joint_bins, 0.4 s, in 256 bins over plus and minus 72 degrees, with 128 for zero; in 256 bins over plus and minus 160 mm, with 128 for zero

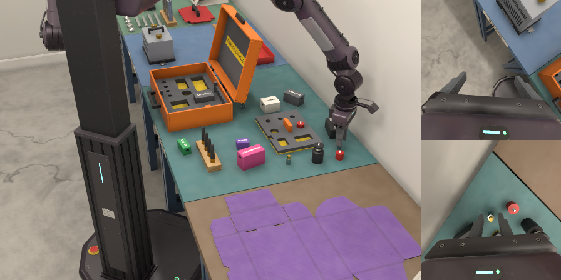R joints 21 72 -84 47 -29 21 -8, 218 -672 837, 0 0 -100, -100 9 0, 32. L joints -22 -9 38 118 -62 -68 26, 338 336 970, 34 0 -94, 0 -100 0, 110. Torso joints 944. Base. Camera -1229 -908 1817, 74 36 -57, 42 -91 -3

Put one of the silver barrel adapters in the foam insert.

128 124 128 123 129 129 127 74 128 128 128 128 128 128 128 255 128 128 128 128
